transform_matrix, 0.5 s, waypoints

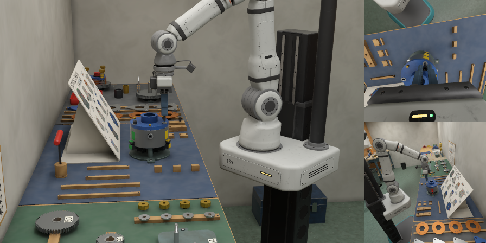R 388 -149 158, 0 0 -100, 68 74 0, 12. Base. Camera 1477 1013 611, -68 -67 -29, -71 71 1
matrix: -0.736 0.677 -0.004 0.388 0.677 0.736 0.003 -0.149 0.005 -0.001 -1.000 0.158; gripper: 0.012
base: 0.000 0.000 0.000

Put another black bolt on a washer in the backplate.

matrix: -0.733 0.680 -0.003 0.388 0.680 0.733 0.005 -0.149 0.005 0.002 -1.000 0.154; gripper: 0.000
